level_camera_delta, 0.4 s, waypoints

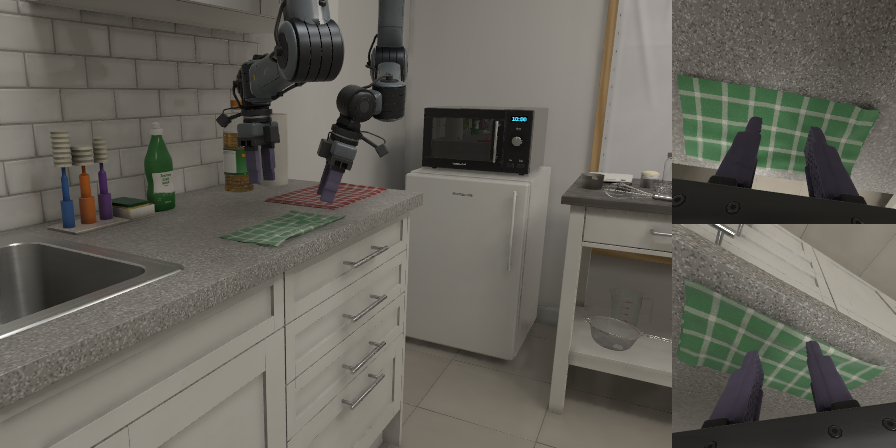R -21 226 1212, -31 95 4, 16 9 -98, 42. L -168 196 1256, 6 100 -3, 49 0 87, 42. Base. Camera 1220, 0 24 97, 100 -1 0

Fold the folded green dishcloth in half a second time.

R480482481490551494500 L500500500 B500500500
